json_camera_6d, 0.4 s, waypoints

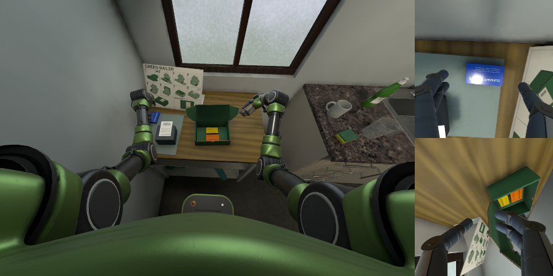R 227 -177 877, -62 29 73, -33 75 -58, 39, tips 0 -28 146, 12 28 146, -12 28 146. L -391 -184 971, -17 44 88, 11 -88 47, 123, tips 0 71 145, 12 -69 146, -12 -69 146. Base. Camera 864, 0 -46 -89
{"right": {"position": [0.227, -0.177, 0.877], "rotation": [0.714, 0.599, 0.363, -0.332, 0.746, -0.577], "gripper": 0.039, "thumb": [0.000, -0.028, 0.146], "index": [0.012, 0.028, 0.146], "middle": [-0.012, 0.028, 0.146]}, "left": {"position": [-0.391, -0.184, 0.971], "rotation": [-0.979, -0.177, -0.101, 0.110, -0.878, 0.465], "gripper": 0.123, "thumb": [0.000, 0.071, 0.145], "index": [0.012, -0.069, 0.146], "middle": [-0.012, -0.069, 0.146]}, "base": [0.000, 0.000, 0.000]}

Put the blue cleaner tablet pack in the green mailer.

{"right": {"position": [0.227, -0.177, 0.876], "rotation": [0.713, 0.599, 0.364, -0.332, 0.746, -0.577], "gripper": 0.039, "thumb": [0.000, -0.029, 0.146], "index": [0.012, 0.028, 0.146], "middle": [-0.012, 0.028, 0.146]}, "left": {"position": [-0.393, -0.180, 0.983], "rotation": [-0.978, -0.180, -0.110, 0.110, -0.881, 0.460], "gripper": 0.122, "thumb": [0.000, 0.070, 0.145], "index": [0.012, -0.069, 0.146], "middle": [-0.012, -0.069, 0.146]}, "base": [0.000, 0.000, 0.000]}
